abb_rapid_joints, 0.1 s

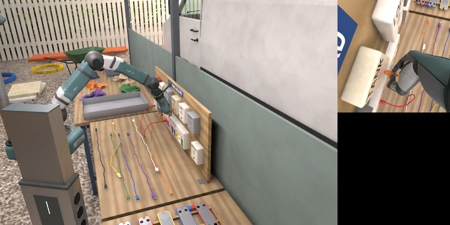R joints 53 38 88 33 121, 477 -511 275, 76 -15 -63, -64 -28 -71, 2, tips 16 33 107, 18 55 110, 7 44 63. Torso joints 707. Base. Camera -1081 -851 964, 89 20 -40, 20 -98 -4
MoveAbsJ [52.6,37.7,87.7,33.4,121.4], vmax, fine, tool0;
g_MoveTo 1.6;
Set_thumb [15.8,33.3,107.0];
Set_index [18.4,55.5,109.6];
Set_middle [6.6,44.4,63.1];
Set_torso [707.5];
Set_base [0.0,0.0,0.0];

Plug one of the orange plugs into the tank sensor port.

MoveAbsJ [52.6,38.8,85.4,34.5,121.4], vmax, fine, tool0;
g_MoveTo 0.0;
Set_thumb [20.7,55.3,92.1];
Set_index [24.1,32.0,90.7];
Set_middle [6.6,44.9,63.1];
